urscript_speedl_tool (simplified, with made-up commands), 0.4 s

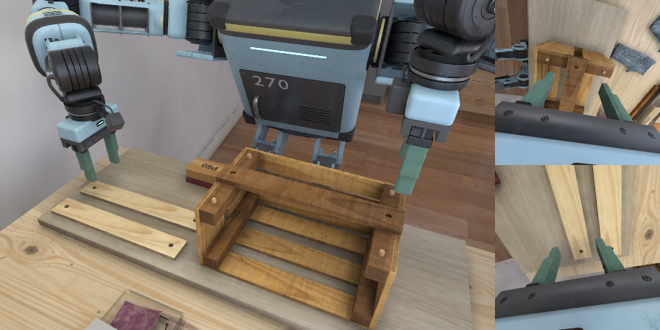R -292 435 603, 1 100 1, -39 1 -92, 58. L 217 275 389, 0 100 0, -40 -1 -92, 75. Base. Camera 538, 1 58 82, 100 -2 0

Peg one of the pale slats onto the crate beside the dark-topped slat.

right: speedl(in_tool([0.000, -0.004, 0.114, 0.00, 0.00, 0.00]), a=5)
right: rq_move(120)
left: speedl(in_tool([0.000, 0.000, 0.000, 0.00, 0.00, 0.00]), a=5)
left: rq_move(81)
set_base([0.000, 0.000, 0.000])
